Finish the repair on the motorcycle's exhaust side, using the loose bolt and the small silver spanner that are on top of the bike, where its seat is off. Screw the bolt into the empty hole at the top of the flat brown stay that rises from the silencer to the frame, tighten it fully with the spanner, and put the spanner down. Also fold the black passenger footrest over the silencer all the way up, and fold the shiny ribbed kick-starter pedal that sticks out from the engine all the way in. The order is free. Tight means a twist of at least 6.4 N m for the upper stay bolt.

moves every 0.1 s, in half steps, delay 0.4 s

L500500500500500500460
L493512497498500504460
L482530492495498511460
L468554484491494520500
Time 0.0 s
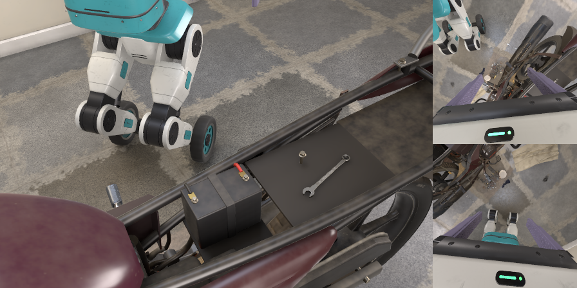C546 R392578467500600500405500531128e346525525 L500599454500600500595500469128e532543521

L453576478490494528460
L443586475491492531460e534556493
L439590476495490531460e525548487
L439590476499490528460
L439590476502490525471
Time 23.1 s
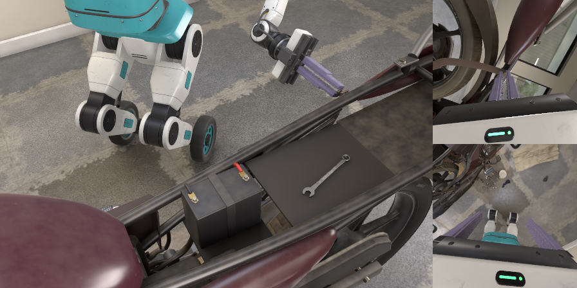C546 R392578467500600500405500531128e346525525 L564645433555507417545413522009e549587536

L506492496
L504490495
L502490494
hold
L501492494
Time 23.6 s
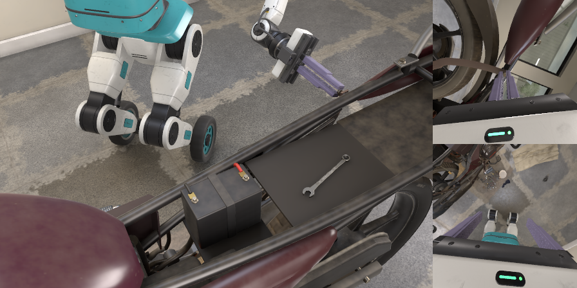C546 R392578467500600500405500531128e346525525 L564645433555508417545414521009e549586537

L499492493
L498494490
hold
L498496490
L497498492
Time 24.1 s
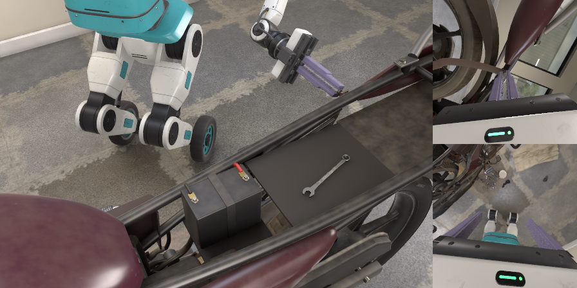C546 R392578467500600500405500531128e346525525 L564645433556508418545413522009e549586536

L497500492
L498502490
hold
L499504493
L501506494
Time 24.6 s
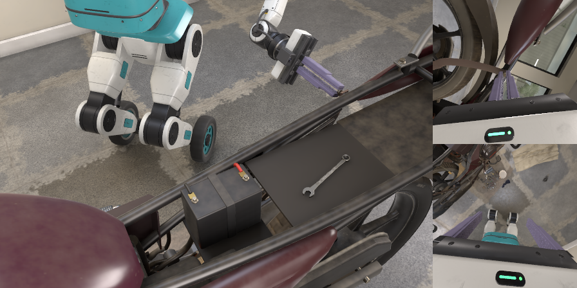C546 R392578467500600500405500531128e346525525 L564645433557507418544413523009e549587536

L502506494
hold
L504508495
L508506497
hold
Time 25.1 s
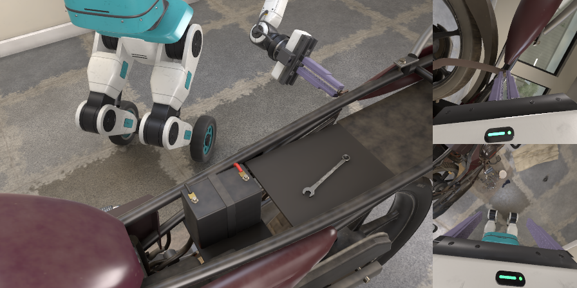C546 R392578467500600500405500531128e346525525 L564645433556506418544413524009e549587535

L509506500
L511504500
L513502501
hold
L514500502
L514496502
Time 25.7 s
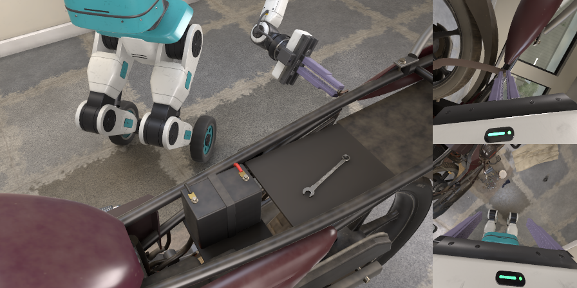C546 R392578467500600500405500531128e346525525 L564645433555506417544413523009e549587535

hold
L515494500
L515490500
hold
L511490500
